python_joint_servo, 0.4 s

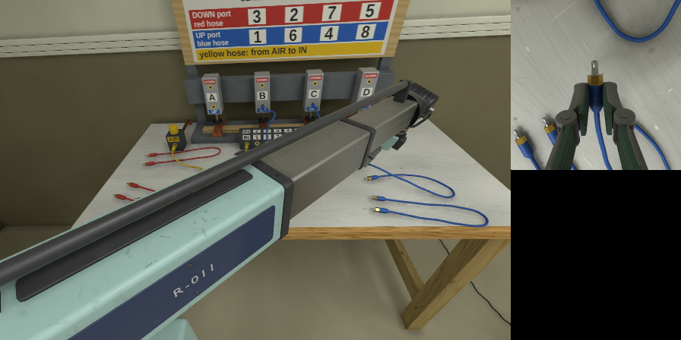R joints 47 86 195 195 18 -91 -104, 666 -562 83, 18 27 -95, 83 -56 -1, 14. Torso joints 715. Base. Camera 27 -236 563, 78 4 -62, 2 -100 -5
arm.servo_j([0.826, 1.504, 0.195, 0.195, 0.321, -1.587, -1.808])
arm.gripper.move(0.014)
torso.move(0.715)
base.move(0.000, 0.000, 0.000)

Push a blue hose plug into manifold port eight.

arm.servo_j([0.734, 1.485, 0.174, 0.174, 0.312, -1.365, -1.224])
arm.gripper.move(0.000)
